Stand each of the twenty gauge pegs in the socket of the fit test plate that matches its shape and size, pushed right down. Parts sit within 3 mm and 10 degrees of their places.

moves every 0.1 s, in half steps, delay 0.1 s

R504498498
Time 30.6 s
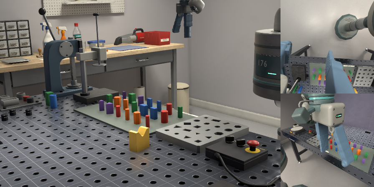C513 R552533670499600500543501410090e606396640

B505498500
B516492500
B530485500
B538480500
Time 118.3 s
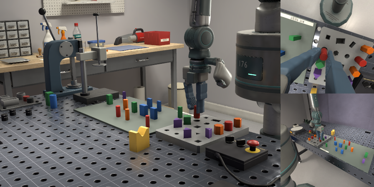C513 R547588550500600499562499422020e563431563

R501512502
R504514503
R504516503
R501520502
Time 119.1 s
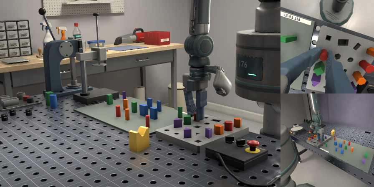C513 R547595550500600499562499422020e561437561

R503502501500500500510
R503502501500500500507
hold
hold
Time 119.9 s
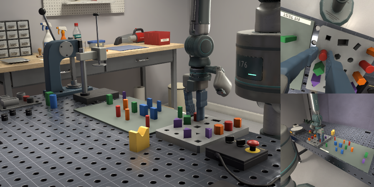C513 R547594550500600499562499422027e561436561

R503450501
R504434503
R491432518500500500495
R475440548
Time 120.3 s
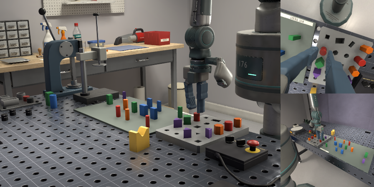C513 R547586549500600498562499422027e565429563

R459460574502498499500
R452482591
R454506586
R464526572
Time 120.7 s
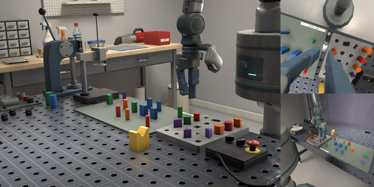C513 R539578564500600499563499422022e561422579

R477534547
R489534523
R497522508
R501510502501500502500
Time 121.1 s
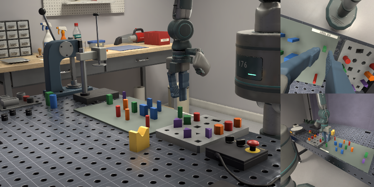C513 R534584573500600499563499423022e556427582

hold
hold
hold
hold
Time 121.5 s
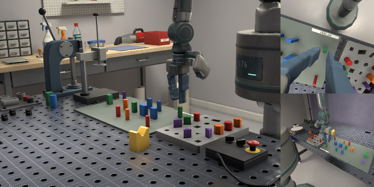C513 R534585573500600500563500423022e555428582

hold
R502498499
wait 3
R504508500
R504520500
R503532501
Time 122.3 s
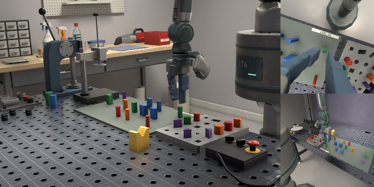C513 R534586573499600500563500422022e555429582

R500538500
R500532500
R503522501
R502510504
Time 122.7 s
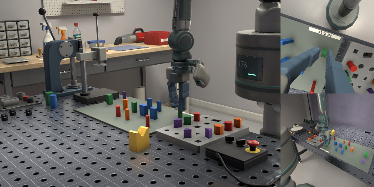C513 R534593572500600500563500423022e551435580

R500504504
hold
hold
hold
